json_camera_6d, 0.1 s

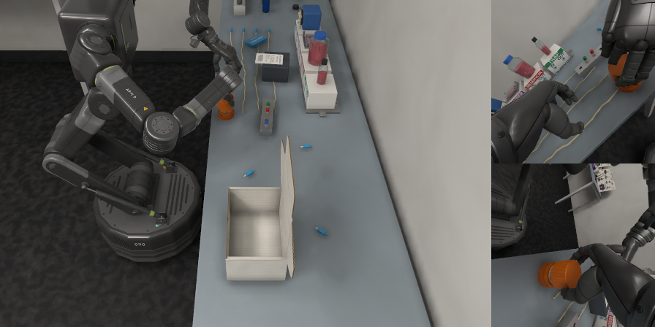R -74 -239 1537, 31 39 87, -67 -56 49, 55, tips 16 12 124, 24 83 125, 6 81 125, -10 43 56, -22 42 51. L -75 -355 1627, 2 71 71, -97 -16 19, 44, tips 14 -17 124, 24 -76 126, 6 -76 125, -10 -40 66, -21 -39 59. Base. Camera 1018, 0 -69 -72
{"right": {"position": [-0.074, -0.239, 1.537], "rotation": [-0.680, 0.728, -0.089, -0.666, -0.562, 0.491], "gripper": 0.055, "thumb": [0.016, 0.012, 0.124], "index": [0.024, 0.083, 0.125], "middle": [0.006, 0.081, 0.125], "ring": [-0.010, 0.043, 0.056], "little": [-0.022, 0.042, 0.051]}, "left": {"position": [-0.075, -0.355, 1.627], "rotation": [-0.244, 0.691, -0.680, -0.970, -0.158, 0.187], "gripper": 0.044, "thumb": [0.014, -0.017, 0.124], "index": [0.024, -0.076, 0.126], "middle": [0.006, -0.076, 0.125], "ring": [-0.010, -0.040, 0.066], "little": [-0.021, -0.039, 0.059]}, "base": [0.000, 0.000, 0.000]}

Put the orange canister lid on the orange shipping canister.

{"right": {"position": [-0.074, -0.230, 1.546], "rotation": [-0.680, 0.727, -0.090, -0.666, -0.562, 0.490], "gripper": 0.040, "thumb": [0.018, 0.035, 0.120], "index": [0.023, 0.072, 0.125], "middle": [0.006, 0.070, 0.123], "ring": [-0.010, 0.044, 0.055], "little": [-0.021, 0.042, 0.051]}, "left": {"position": [-0.075, -0.355, 1.627], "rotation": [-0.244, 0.691, -0.680, -0.970, -0.157, 0.188], "gripper": 0.044, "thumb": [0.015, -0.018, 0.124], "index": [0.023, -0.076, 0.126], "middle": [0.006, -0.077, 0.125], "ring": [-0.010, -0.040, 0.066], "little": [-0.021, -0.039, 0.059]}, "base": [0.000, 0.000, 0.000]}
